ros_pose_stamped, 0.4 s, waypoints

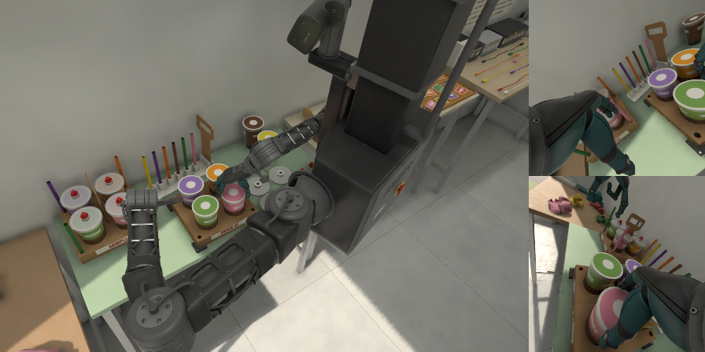R 379 74 134, -2 2 -100, 77 64 0, 85, tips 15 -3 125, 21 100 126, 4 96 125, -13 93 122. L 451 363 223, 0 0 -100, -94 34 0, 89, tips 14 5 124, 24 -98 126, 6 -99 125, -10 -40 66. Base. Camera -206 662 1151, 41 -53 -74, -75 -66 6
right_pose: {position: {x: 0.3785, y: 0.0742, z: 0.1344}, orientation: {x: -0.426, y: -0.904, z: -0.007, w: 0.012}}
right_gripper: {position: 0.0855}
right_thumb: {thumb_x: 0.0149, thumb_y: -0.0026, thumb_z: 0.1245}
right_index: {index_x: 0.0208, index_y: 0.1003, index_z: 0.1260}
right_middle: {middle_x: 0.0041, middle_y: 0.0956, middle_z: 0.1255}
right_ring: {ring_x: -0.0128, ring_y: 0.0928, ring_z: 0.1216}
left_pose: {position: {x: 0.4511, y: 0.3635, z: 0.2225}, orientation: {x: -0.576, y: 0.818, z: 0.001, w: 0.001}}
left_gripper: {position: 0.0888}
left_thumb: {thumb_x: 0.0145, thumb_y: 0.0052, thumb_z: 0.1243}
left_index: {index_x: 0.0239, index_y: -0.0984, index_z: 0.1257}
left_middle: {middle_x: 0.0061, middle_y: -0.0989, middle_z: 0.1253}
left_ring: {ring_x: -0.0099, ring_y: -0.0400, ring_z: 0.0659}
base: {forward: 0.0000, left: 0.0000, turn_left: 0.000}

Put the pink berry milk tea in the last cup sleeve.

right_pose: {position: {x: 0.3778, y: 0.0740, z: 0.1332}, orientation: {x: -0.426, y: -0.904, z: -0.006, w: 0.012}}
right_gripper: {position: 0.0960}
right_thumb: {thumb_x: 0.0155, thumb_y: -0.0138, thumb_z: 0.1221}
right_index: {index_x: 0.0215, index_y: 0.1055, index_z: 0.1241}
right_middle: {middle_x: 0.0042, middle_y: 0.1064, middle_z: 0.1255}
right_ring: {ring_x: -0.0128, ring_y: 0.1038, ring_z: 0.1216}
left_pose: {position: {x: 0.4509, y: 0.3645, z: 0.2222}, orientation: {x: -0.576, y: 0.818, z: 0.001, w: 0.001}}
left_gripper: {position: 0.0893}
left_thumb: {thumb_x: 0.0146, thumb_y: 0.0055, thumb_z: 0.1242}
left_middle: {middle_x: 0.0061, middle_y: -0.0989, middle_z: 0.1252}
left_ring: {ring_x: -0.0099, ring_y: -0.0405, ring_z: 0.0654}
